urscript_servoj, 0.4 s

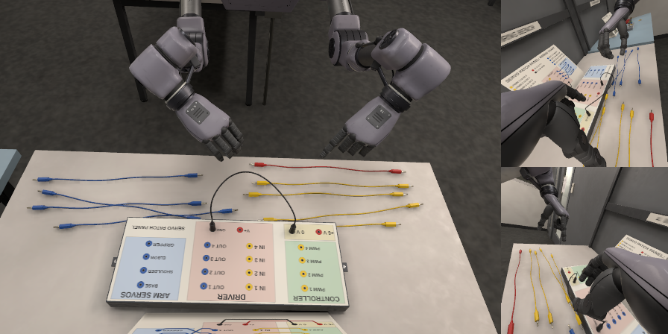R joints 66 -5 65 41 -97 -18, 691 -71 254, -11 36 -93, 69 69 19, 31, tips 15 24 124, 23 70 125, 5 70 125, -13 70 121, -33 71 110. L joints 73 3 56 37 -105 -26, 691 190 255, -16 -16 -97, -71 70 0, 71, tips 14 12 123, 26 -105 125, 5 -43 74, -11 -40 66, -27 -38 59. Torso joints 354. Base. Camera 1215 -44 839, -61 3 -79, -1 100 4
servoj([1.1529, -0.0841, 1.1258, 0.7238, -1.6997, -0.3128]) # right
rq_move(173) # right
set_thumb([0.015, 0.024, 0.124]) # right
set_index([0.023, 0.070, 0.125]) # right
set_middle([0.005, 0.070, 0.125]) # right
set_ring([-0.013, 0.070, 0.121]) # right
set_little([-0.033, 0.071, 0.110]) # right
servoj([1.2662, 0.0561, 0.9749, 0.6497, -1.8367, -0.4480]) # left
rq_move(66) # left
set_thumb([0.014, 0.012, 0.123]) # left
set_index([0.026, -0.105, 0.125]) # left
set_middle([0.005, -0.043, 0.074]) # left
set_ring([-0.011, -0.040, 0.066]) # left
set_little([-0.027, -0.038, 0.059]) # left
set_torso([0.354])
set_base([0.000, 0.000, 0.0000])

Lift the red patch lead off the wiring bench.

servoj([1.1633, -0.0805, 1.1091, 0.7249, -1.6943, -0.3200]) # right
set_index([0.022, 0.069, 0.125]) # right
servoj([1.2757, 0.0530, 0.9566, 0.6472, -1.8261, -0.4527]) # left
rq_move(67) # left
set_thumb([0.015, 0.012, 0.123]) # left
set_index([0.026, -0.104, 0.125]) # left
set_middle([0.005, -0.044, 0.074]) # left
set_ring([-0.011, -0.040, 0.067]) # left
set_little([-0.027, -0.038, 0.060]) # left
set_base([-0.075, 0.046, 0.0002])
